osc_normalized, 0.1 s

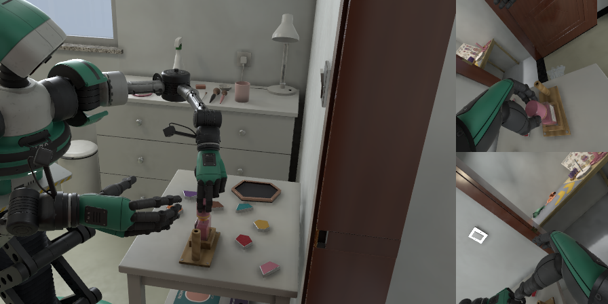R 583 -93 301, 10 99 -8, 99 -10 -5, 96, tips 15 -12 123, 21 106 124, 4 106 125, -13 107 122, -28 104 102. L 525 174 123, -1 -1 -100, -62 78 0, 27, tips 15 -26 124, 25 -68 125, 5 -69 125, -10 -43 56, -22 -42 51. Camera 1058 -648 708, -45 79 -41, 86 51 4

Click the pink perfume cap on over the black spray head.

[0.000, 0.000, 0.000, 0.000, 0.000, 0.000, -1.00, 0.000, 0.000, 0.000, 0.000, 0.000, 0.000, 0.000, 0.000, 0.000, 0.000, 0.000, 0.000, 0.000, 0.000, 0.000, 0.000, 0.000, 0.000, 0.000, 0.000, 0.000, 0.75, 0.000, 0.000, 0.000, 0.000, 0.000, 0.000, 0.000, 0.000, 0.000, 0.000, 0.000, 0.000, 0.000, 0.000, 0.000]
